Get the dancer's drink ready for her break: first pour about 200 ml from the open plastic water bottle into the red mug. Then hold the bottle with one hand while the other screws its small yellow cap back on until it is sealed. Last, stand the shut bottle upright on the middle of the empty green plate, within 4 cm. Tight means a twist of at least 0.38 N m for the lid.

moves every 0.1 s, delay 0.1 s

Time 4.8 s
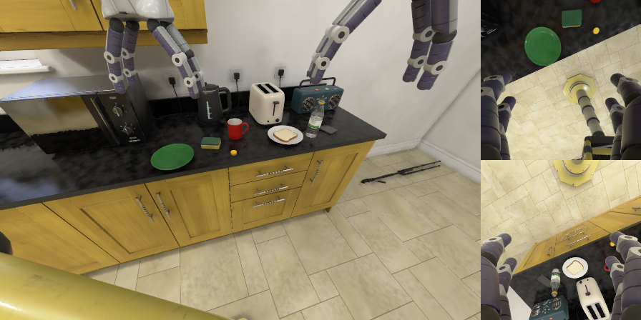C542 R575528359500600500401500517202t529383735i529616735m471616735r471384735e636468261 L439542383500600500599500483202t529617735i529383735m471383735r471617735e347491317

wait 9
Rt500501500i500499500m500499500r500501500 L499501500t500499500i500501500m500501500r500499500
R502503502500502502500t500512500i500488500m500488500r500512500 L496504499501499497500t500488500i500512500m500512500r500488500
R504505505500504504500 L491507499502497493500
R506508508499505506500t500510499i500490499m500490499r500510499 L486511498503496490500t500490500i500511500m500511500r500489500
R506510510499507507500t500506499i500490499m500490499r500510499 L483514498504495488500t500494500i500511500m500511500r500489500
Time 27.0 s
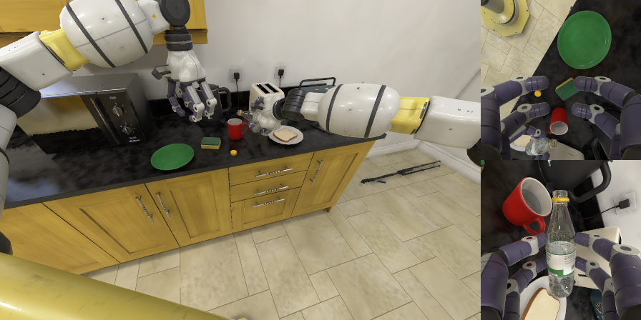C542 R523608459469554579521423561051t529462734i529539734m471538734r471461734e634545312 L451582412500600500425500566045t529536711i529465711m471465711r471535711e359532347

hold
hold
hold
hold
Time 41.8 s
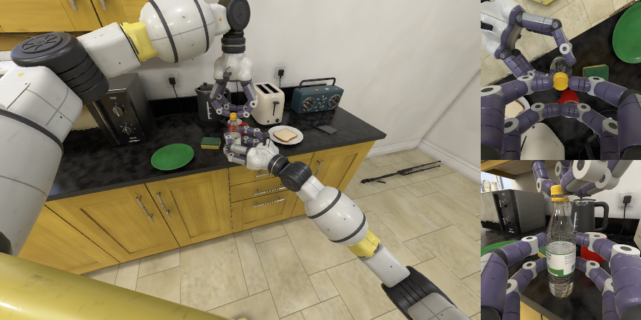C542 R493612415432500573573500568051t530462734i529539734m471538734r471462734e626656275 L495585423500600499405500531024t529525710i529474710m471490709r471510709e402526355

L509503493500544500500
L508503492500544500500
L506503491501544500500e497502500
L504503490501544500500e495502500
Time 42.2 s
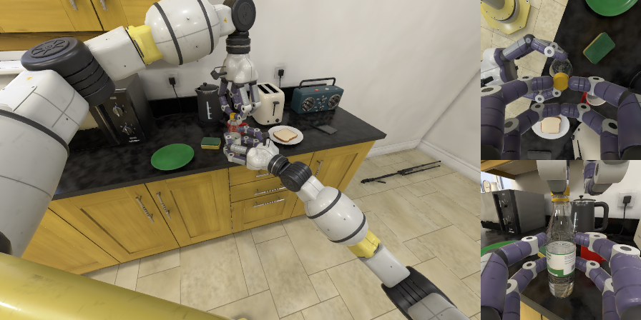C542 R493612415432500574574500568051t530462734i529539734m471538734r471462734e626656275 L499586420500600499446500584024t529524710i529474710m471490709r471510709e403528356

L503503490500544499500e495504501
L501503490499543499500
L498504489499544500500
L497504490500544500500
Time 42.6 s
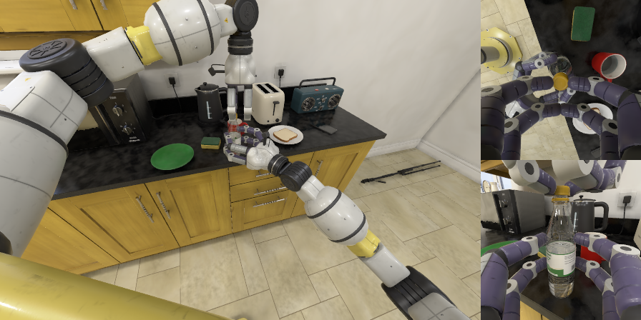C542 R493611415432500573573500568051t530462734i529539734m471538734r471462734e626656276 L500585415500600500511500599024t529524710i529474710m471490709r471510709e402529356

L496504491500544499500
L493505491499544499500
L492505493499544500500e487498498
L491505494499544500500e487493497
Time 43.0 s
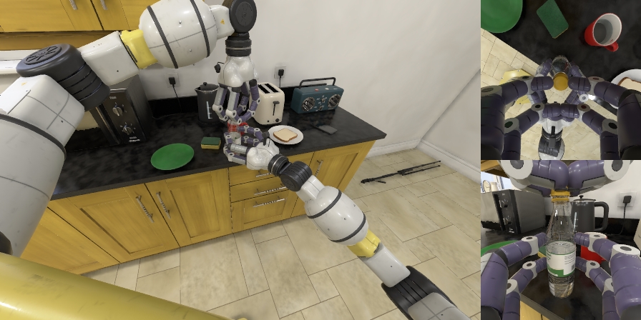C542 R493611416432500573573500568051t530462734i529539734m471538734r471462734e627656276 L498586411500600501571500571024t529524710i529474710m471490709r471510709e397531357

L490505495499544500500e487499498
L488505498498544499500
L488505500498545499500
L489505502498544500500
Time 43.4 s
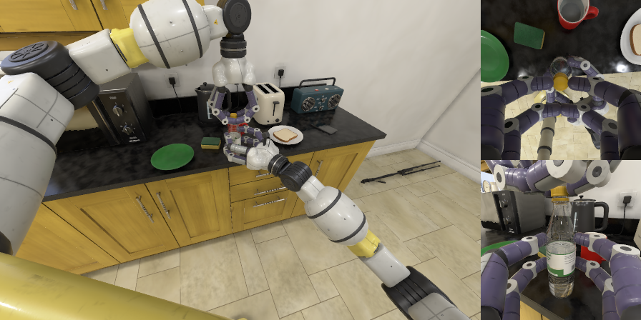C542 R493611415432500573573500568051t530462734i529539734m471538734r471462734e627656276 L493586409500600501600500510024t529524710i529474710m471490709r471510709e392530356

L489505503499545501500
L490505505499544500500
L491505506499543500500e496504501
L493505507499536501500e498492498
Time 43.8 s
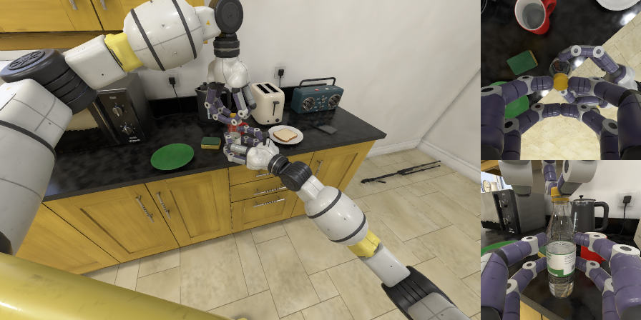C542 R493611415432500573573500568051t530462734i529539734m471538734r471462734e626656276 L489586410501600501583500444024t529524710i529474710m471490709r471510709e388534356

L495505506499529501500e499489497
L496505505499522501500
L496505505499517501500
L498505504499515501500
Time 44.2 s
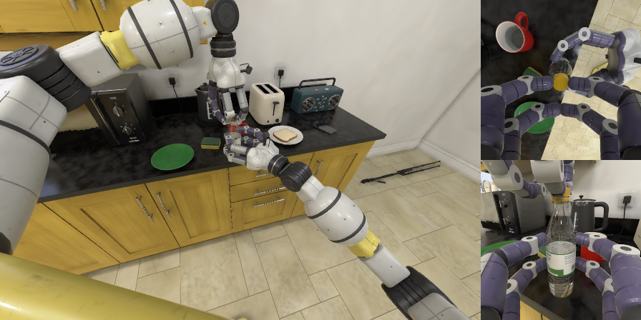C542 R493612416432500573573500568051t530462734i529539734m471538734r471462734e626656276 L487586412501600500549500413024t529524710i529474710m471490709r471510709e387531355

L499505504500514501500
L498505504500514501500
L498505504500515501500
L499505505500515501500
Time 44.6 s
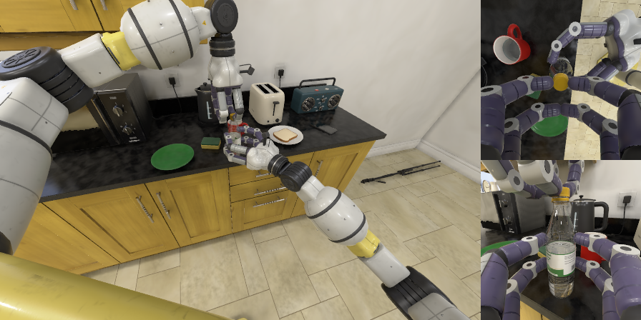C542 R493612415432500574574500568051t530462734i529539734m471538734r471462734e626656276 L486586414501600500529500404024t530524710i529474710m471490709r471510709e387532356

L499505505499515501500
L500505504499515501500
L500505505500515501500
L500505504500515501500
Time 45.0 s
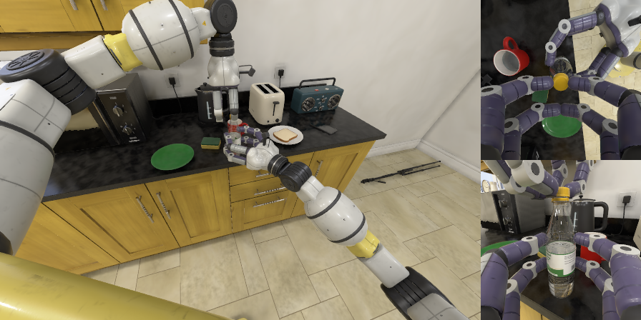C542 R493612416433500574574500567051t530462734i529539734m471538734r471462734e626657275 L486586415501600500506500400024t530524710i529474710m471490709r471510709e388533356

L500505504500516501500
L500505505500516501500
L500504505500516502500
L500504505500516501500
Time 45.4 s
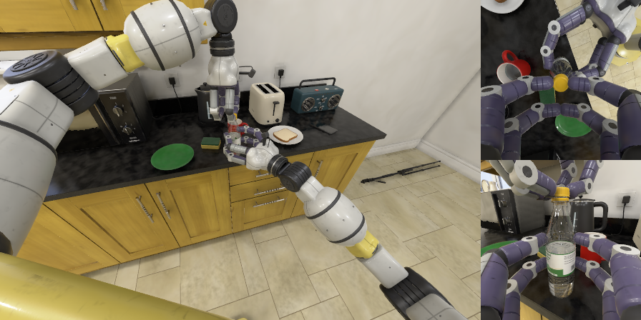C542 R493612416433500574574500567051t530462734i529538734m471538734r471461734e625657275 L486586417501600500484500401024t530524710i529474710m471490709r471510709e389534356

L500504505500515501500t500487495i500521490
L499504504501512501500
L499504503501508501500
L498504503500506501500
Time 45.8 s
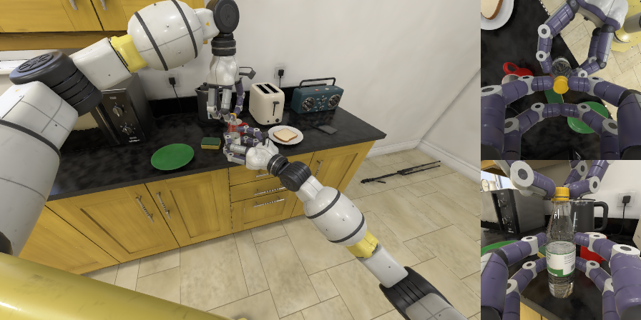C542 R493612416433500574574499567051t530461734i529538734m471538733r471461734e625657275 L486587418501600499464500407022t530523709i529475710m471490709r471510709e391535357

L498504503500505500500
L499504503500505500500
L498504503500505500500
hold
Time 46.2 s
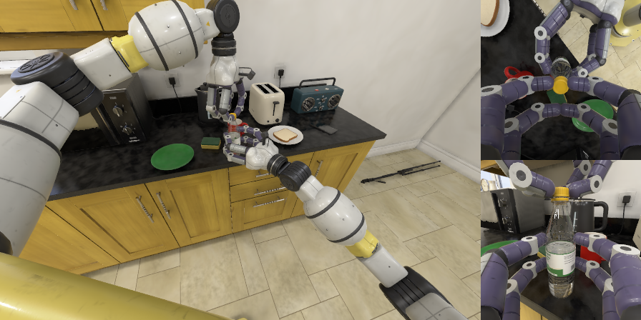C542 R493612416433501574574499567051t530461734i529538734m471538733r471461734e625657276 L487587419501600499457500410022t530523709i529475710m471490709r471510709e392535357

L498504502501502501500
hold
R502505499
Lt500492497i500516493m500513493r500487493
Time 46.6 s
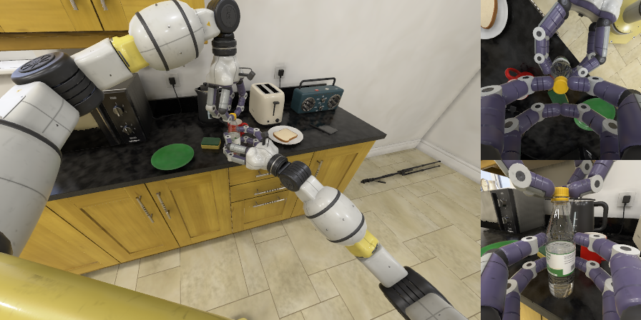C542 R492612416433501574574499567051t530461734i529538734m471538733r471461734e625657276 L487587419500600500455500411022t530523709i529475710m471490709r471510709e392535357

L499502501t500497499i500506498m500505498r500495498
L500501500500500500500t500501500i500499500m500499500r500501500
Lt500503500i500497500m500497500r500503500
L498501501t500505500i500496499m500496499r500504499
